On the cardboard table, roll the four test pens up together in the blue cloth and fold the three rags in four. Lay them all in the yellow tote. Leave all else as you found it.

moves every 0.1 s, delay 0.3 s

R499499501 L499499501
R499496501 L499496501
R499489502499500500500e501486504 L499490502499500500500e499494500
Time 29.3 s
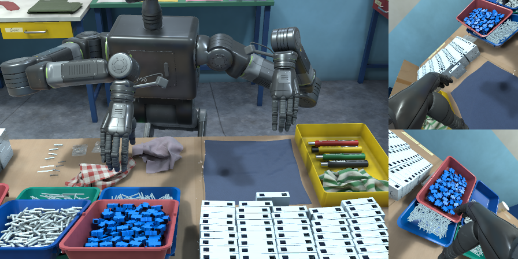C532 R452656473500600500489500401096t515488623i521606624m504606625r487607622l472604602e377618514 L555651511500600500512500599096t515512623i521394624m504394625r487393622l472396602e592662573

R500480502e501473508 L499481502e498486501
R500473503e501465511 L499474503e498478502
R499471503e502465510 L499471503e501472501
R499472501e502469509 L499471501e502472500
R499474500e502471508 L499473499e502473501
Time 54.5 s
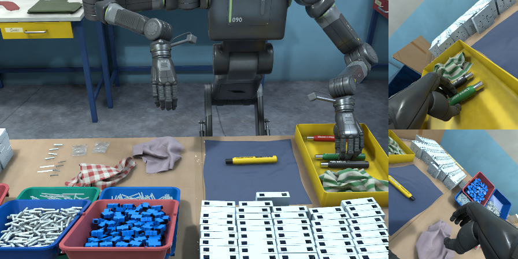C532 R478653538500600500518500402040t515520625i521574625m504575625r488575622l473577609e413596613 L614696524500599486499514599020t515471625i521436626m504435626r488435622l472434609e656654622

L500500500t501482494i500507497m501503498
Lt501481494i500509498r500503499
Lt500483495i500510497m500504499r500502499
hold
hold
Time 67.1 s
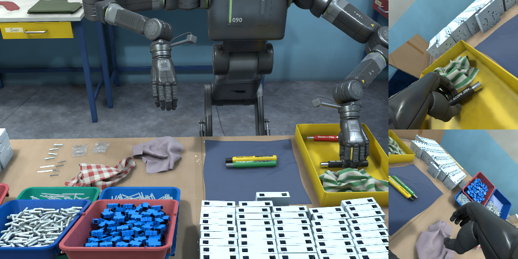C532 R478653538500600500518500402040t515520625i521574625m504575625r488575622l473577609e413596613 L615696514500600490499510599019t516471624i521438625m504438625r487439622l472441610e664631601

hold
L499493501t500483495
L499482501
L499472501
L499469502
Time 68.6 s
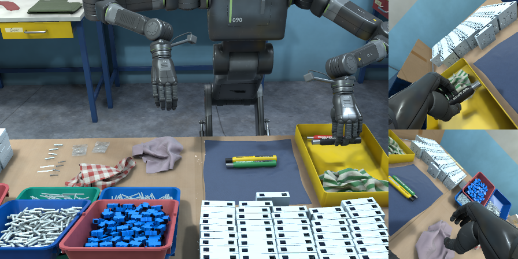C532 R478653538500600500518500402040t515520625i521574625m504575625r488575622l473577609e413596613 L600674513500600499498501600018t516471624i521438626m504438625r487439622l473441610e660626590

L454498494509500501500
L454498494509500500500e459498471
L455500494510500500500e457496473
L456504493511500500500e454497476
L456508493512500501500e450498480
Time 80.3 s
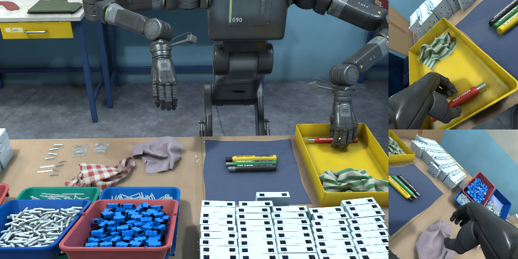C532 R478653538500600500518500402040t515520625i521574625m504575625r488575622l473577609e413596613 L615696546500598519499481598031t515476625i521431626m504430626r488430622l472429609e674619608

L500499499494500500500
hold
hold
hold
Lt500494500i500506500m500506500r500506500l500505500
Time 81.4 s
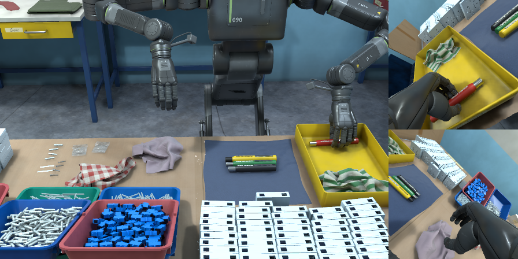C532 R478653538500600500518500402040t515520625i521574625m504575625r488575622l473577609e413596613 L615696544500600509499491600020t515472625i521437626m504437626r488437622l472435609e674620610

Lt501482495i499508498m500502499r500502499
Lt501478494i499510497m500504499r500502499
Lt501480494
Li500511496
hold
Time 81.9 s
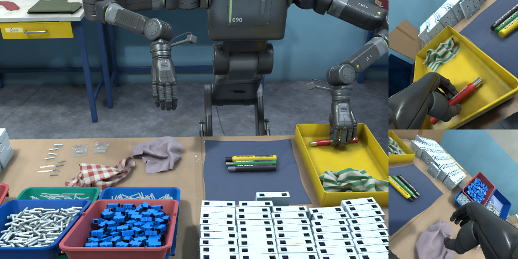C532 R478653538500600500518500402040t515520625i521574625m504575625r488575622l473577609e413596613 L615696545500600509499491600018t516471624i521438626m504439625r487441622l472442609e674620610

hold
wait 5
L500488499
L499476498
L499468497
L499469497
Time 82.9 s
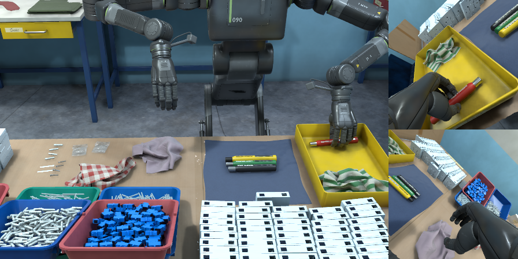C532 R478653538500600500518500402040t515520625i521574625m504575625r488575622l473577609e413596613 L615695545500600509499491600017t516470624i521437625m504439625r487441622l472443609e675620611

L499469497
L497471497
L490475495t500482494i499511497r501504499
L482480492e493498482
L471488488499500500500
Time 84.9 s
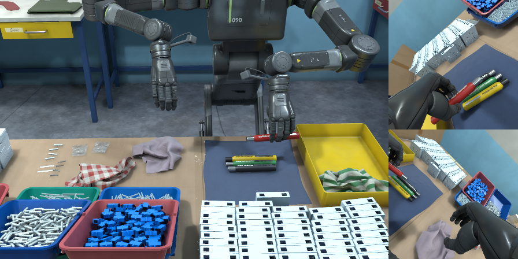C532 R477653538500600500518500402040t515520625i521574625m504575625r488575622l473577609e413596613 L551677520500600502499498600017t516470625i521437626m504439625r488441622l472443609e628628570

L490523498
L497524500
L501516501
hold
hold
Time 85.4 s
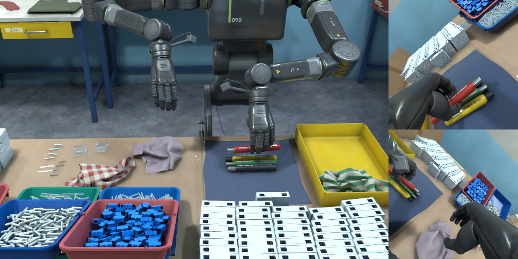C532 R477653538500600500518500402040t515520625i521574625m504575625r488575622l473577609e413596613 L543687518500600501499499600017t516470625i521438626m504439625r488441622l472443609e617633569

hold
L501499501
Li499511497r500505498
L502499501
hold
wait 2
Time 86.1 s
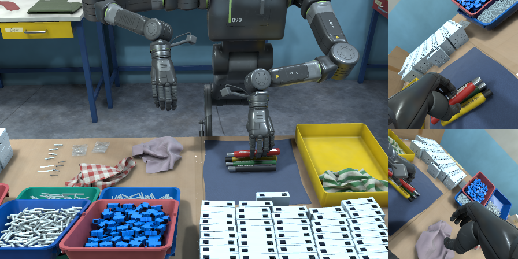C532 R477653538500600500518500402040t515520625i521574625m504575625r488575622l473577609e413596613 L543688518500600500499500600017t516470625i521437626m504439625r487442622l472443609e617634570

L501500501500502500500
L500502502500504500500
L500503503500506500500
L499504503499507500500
L499503502499506501500
L500503502500504501500
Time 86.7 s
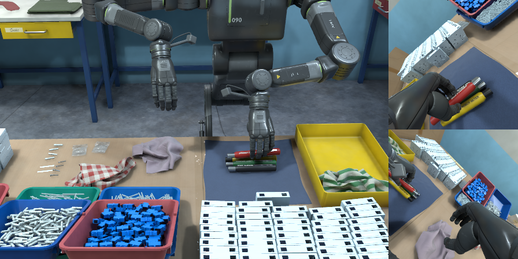C532 R477653538500600500518500402040t515520625i521574625m504575625r488575622l473577609e413596613 L543689519500600501502499600017t516470625i521437626m504439625r487442622l472443609e618634570

L501502501500502500500t498482494m501504498r501504498
L501501501500501500500
L500501501
L500501501
L501501501
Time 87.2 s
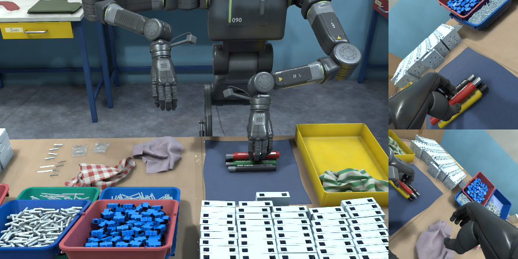C532 R477653538500600500518500402040t515520625i521574625m504575625r488575622l473577609e413596613 L542691519500600500510500599017t515470625i521438626m504439625r487442622l472443609e620634571

L501500501
L501499501
hold
hold
hold
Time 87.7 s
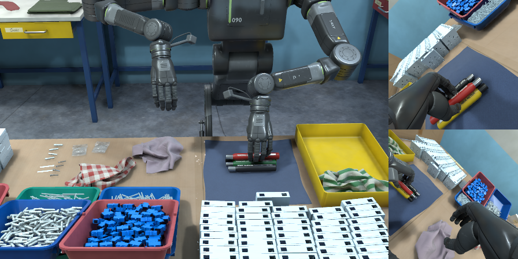C532 R477653538500600500518500402040t515520625i521574625m504575625r488575622l473577609e413596613 L542692519500600500510500599017t515470624i521438626m505439625r487441622l472443609e620635571

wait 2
Lt499485496i500510497m500503499r501503499
Lt499494499i500504499m500501500r500501499
Lt500501500i500499500m500499500r500499500
Ll500499500
Lt500501500i500498500m500498500r500498500l500497500
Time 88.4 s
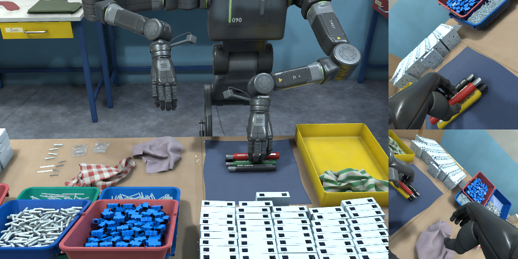C532 R477653538500600500518500402040t515520625i521574625m504575625r488575622l473577609e413596613 L542692519500600500510500599018t515470625i521438626m505439625r488441622l472443609e620635571

Lt500502500i500498500m500498500r500498500l500496500
Lt500504500i500496500m500496500r500496500l500495500
Lt500503500l500497500
hold
Lt500499500r500496500l500495500
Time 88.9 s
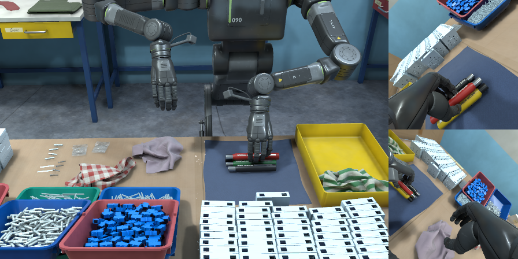C532 R477653538500600500518500402040t515520625i521574625m504575625r488575622l473577609e413596613 L542692519500600500510500599023t515473625i521434626m505436626r487438622l472439609e620635571

Ll500493500
Li500501500
hold
Li500501500
Li500500499
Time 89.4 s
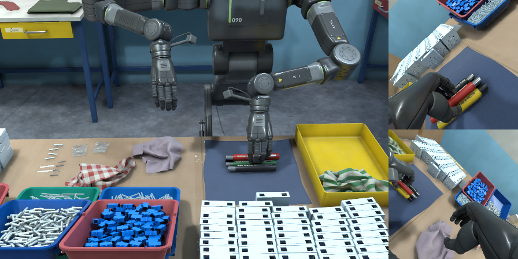C532 R477653538500600500518500402040t515520625i521574625m504575625r488575622l473577609e413596613 L542692519500600500510500599027t515474625i521432626m505433626r487433622l472432609e620635571

Li500500499
hold
hold
R508506503t500503500i500497500m500498500r500497500l500498500 L502488502t500502500i500498500m499497500r500498500l500498500
R516513504t500506499i500498500m500499500l500497500 L504478503t500504500i500496500m499496500r500496500l500496500
R521517505t501515497i500493499m500497500 L506473503m500496500
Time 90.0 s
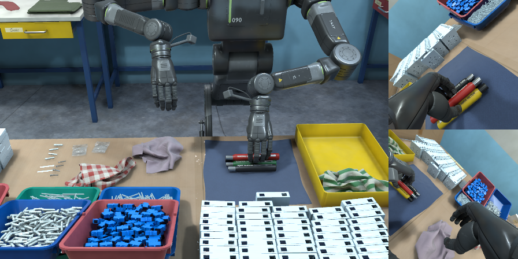C532 R477653538500600500518500402040t515520625i521574625m504575625r488575622l473577609e413596613 L542692519500600500510500599027t515474625i521432625m504433626r487432622l472430609e620635571

R521516505t500502499i500499500m500500501r500499500 L508477505
R521517506t500496500m500498500 L510483509
R520517506500501500500t500492501 L514488512
R520517506t500496501 L517494516500501500500
R521517507500501500500 L519496517e521497507
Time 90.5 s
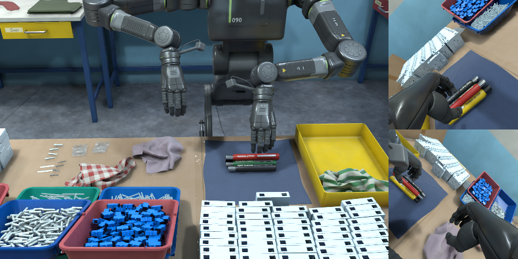C532 R487662540500600500518500402032t515525624i521571625m504572625r488572622l473574609e416599606 L546681522500600500510500599035t515478625i521429625m504429626r487428622l472426609e624631570

R521516507 L520498518e521497507
R521516507500501500500 L520498517500501499500
R521517507 L520498518
R521516506 L519498517500501500500
R520517506500501500500 L518501518
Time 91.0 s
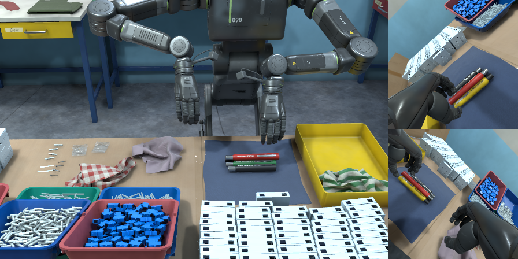C532 R498671543500600500516500401034t515522624i521571625m504571625r488572622l473574609e421605597 L556680530500600500512500599035t515478625i521429625m504429626r487428622l472426609e635630574

R519518506 L517505518
R517519506e515512486 L514509518
R516519505 L512513517
R515520506 L510517518
R515521506 L509519518
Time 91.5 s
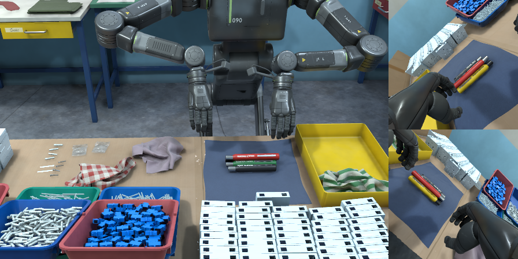C532 R506680545500600501515501401034t515522624i521571625m504571625r488572622l473574609e428612589 L563681538500600500512500599035t515478625i521429625m504429626r487428622l472426609e644631580

R515521506 L509519518
R514519505 L508518516e508505510
R509512503 L505511511
hold
hold
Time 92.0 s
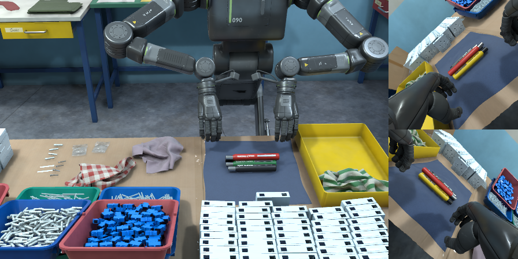C532 R514691547500600500515500401034t515522624i521571625m504571625r488572622l473574609e435620584 L568691547500600500512500599035t515478625i521429625m504429626r487428622l472426609e649635586

R499499501
L500499500
hold
hold
L500499500
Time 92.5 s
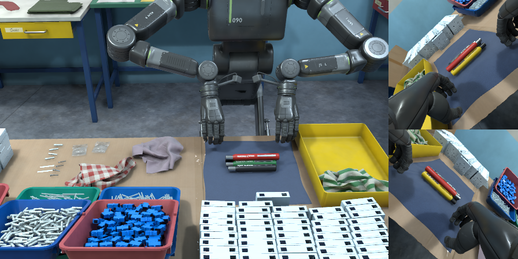C532 R515692548500600500515500401034t515522624i521571625m504571625r488572622l473574609e435621584 L569692548500600500512500599035t515478625i521429625m504429626r487428622l472426609e649635587

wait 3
R500500500 L500501501
R500502501 L500502503
R500503502 L500504504
R500503502 L500504505
R500503501 L500504505
R500504501 L500503505
R500504502 L500504504
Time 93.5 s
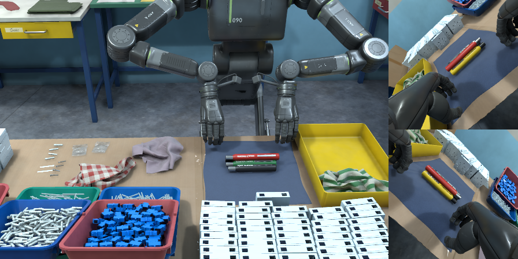C532 R515693548500600500515500401034t515522624i521571625m504571625r488572622l473574609e436622584 L569694549500600500512500599035t515478625i521429625m504429626r487428622l472426609e649636587

R500504502 L500504504
R501503502 L500504505
R501503502e504493493 L500503505
R501503501e507484487 L500504504
R499503500e507483487 L501503503
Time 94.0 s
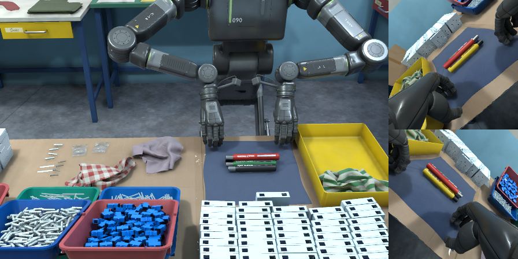C532 R515696548500600500515500401034t515522624i521571625m504571625r488572622l473574609e436623585 L568696550500600500512500599035t515478625i521429625m504429626r487428622l472426609e649638588

Re504490493 L500502502
hold
hold
L500499501
hold
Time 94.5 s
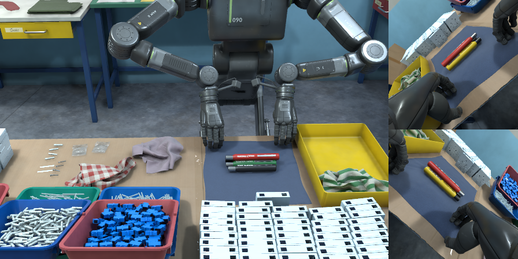C532 R515697549500600500515500401034t515522624i521571625m504571625r488572622l473574609e438617580 L569698552500600500512500599035t515478625i521429625m504429626r487428622l472426609e649638589

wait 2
R500500501 L500500500
R500502501 L500502500
L500503501
R500503501 L500503501
hold
R500502500r500496500l500496500 L501502500t500497500i500503500m500503500r500503500l500503500
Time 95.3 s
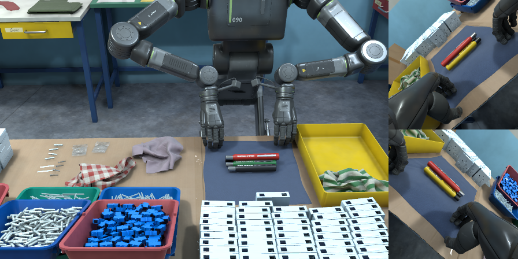C532 R515697549500600500515500401034t515522624i521571625m504571625r488572622l473574609e438618580 L568698552500600500512500599035t515478625i521429625m504429625r487428622l472426609e649639589

R500502499t501511498i500495499m500498500r500494500l500494500 L501502499t501492499m500502500r500505500l500505500
R500502498t502524493i500488497m500494498 L500502498t501483496i500507499m500504499r500505500l500505500
R501502498t504535487i499482495m500491497 L500502497t503471491i499512497m500507498r500504500l500504500
R501502498i499484496m500491498r500497500l500497500 L500501497t502476492i499512497m500507498r500503500l500503500
R500500498t502514494i500489497m500493499r500496500l500496500 L500501498t502479491i500513496m500508498r500503500l500503500
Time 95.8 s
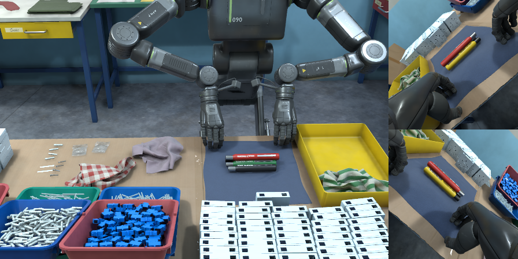C532 R515698548500600500515500401027t515527624i521569625m504570625r488568622l472570609e438618580 L568698552500600500513500599030t515475624i521431625m504430625r487432622l472430609e649639589

R500501497t501511496i500489497m500495500r500495500l500495500 L500500498t498518507i501494503m500498502l500501500
R500501497t501512495i500488496m500496499r500496500l500495500 L500499497t498518507i501497502m500501502r500502500l500502500
R501501497t501513494i499487495m500496499r500496500l500496500 L500500497t499509504i500498501m500499501r500504500l501504500
R501502496t502514493i499486495m500496499r500496500l500496500 L500501497t500504502i500498501m500499501r500502500l501501500
R501502496m500496500 L500501497t500498501i500502501m500503501r500505500l500505500
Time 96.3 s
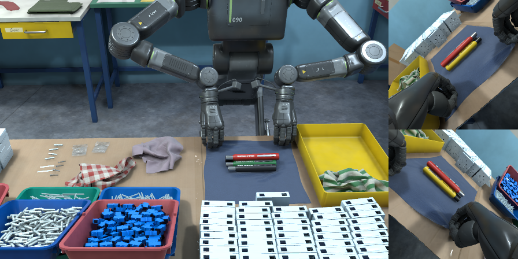C532 R515698547500600500515500401000t517549618i521558623m504558622r488561622l472563609e439618580 L568698550500600500513500599010t515463623i521440624m504437625r487437622l472434609e649638589

R500501496t502514493i500486495r500497500l500498500 L501502496
R500501496t503514493m500497499l500498500 L501502496t500496500i500504500m500505500r500506500l500505500
R500501496i499486495m500497499r500497500l500498500 L501503496t500494500i500505500m500505500r500506500l500505500
R501502496t503514493i499486495m500496499l500498500 L501502496t500494500i500505500m500505500r500506500l500505500
Lt500492499i500505500m500505500r500506500l500505500
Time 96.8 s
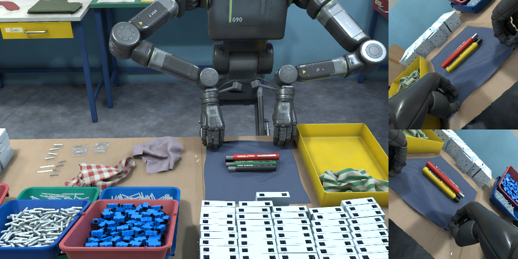C532 R515698546500600500515500401000t515552617i521556623m504554622r488556622l472559609e439617579 L568698549500600500513500599010t515466625i521442625m504441625r487443622l472441609e648638588

R500501498t504516492i499485494m501496499r500499500l500498500 Lt500490499i500505500m500505500r500506499l500505500
Rr500498500 L501502499t500491499i500505500m500505500l500505500
Ri499485494l501498500 Li500506499m500505500l501504500
Rt504517491i500484493m500495498 Lt501489496i499506498m500503499
Lt503475490i498513495m500506497
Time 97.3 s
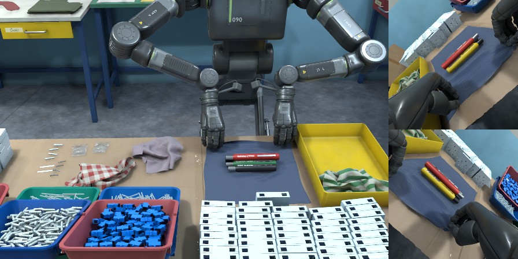C532 R515698545500600500515500401000t515552618i520555624m504553623r488554622l472556609e439617579 L568698548500600500513500599000t514460625i521448626m504448626r487452622l472448609e648638588

Ri499484493r500499500l500499500 Lt505463482i498519491m501509495
Lt505463481i498521490m501509495
hold
Rm501495498
hold
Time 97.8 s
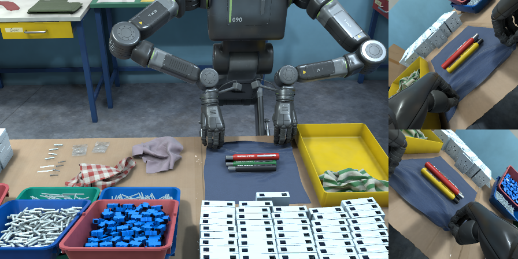C532 R515698545500600500515500401000t515552618i522555624m504553623r488552622l473554609e439617579 L568698548500600500513500599000t514455624i520449626m505452625r487453621l473451609e648638588

R501502501500500500500 Li497521490
R501501501t504517491 L500499500
R501499501 L500496500
R500497501m500494497l500499500 L500494499
R500495501i496484493r500499500 L500493499
R500494500t504517490 L501492499t504474486i497515493m499506496r500497501l499497501
R501494500t504517490i497483493 L501492499t502497497i499499499m499492500r499487502l497486502
